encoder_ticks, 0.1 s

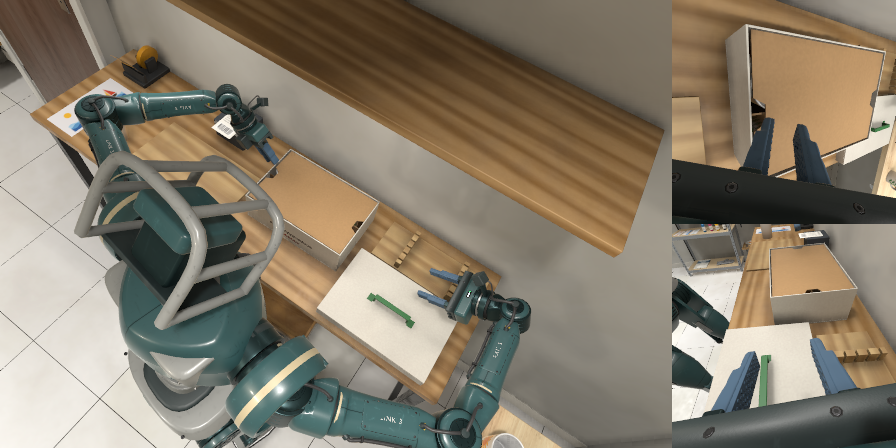R joints 77 57 -81 70 -34 87 -102, 489 -248 199, -18 87 -46, 95 27 13, 55. L joints 82 82 -83 110 -71 63 28, 439 308 175, 25 -49 -84, 1 -86 50, 22. Torso joints 384. Base. Camera -29 -318 1149, 41 31 -86, 73 -67 11
2921,2695,1130,2850,1666,3036,890,55,2980,2977,1106,3299,1242,2766,2361,22,384,0,0,2048

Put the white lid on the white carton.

2936,2743,1060,2901,1622,3000,907,40,2959,3036,1108,3322,1264,2693,2231,22,382,0,0,2048
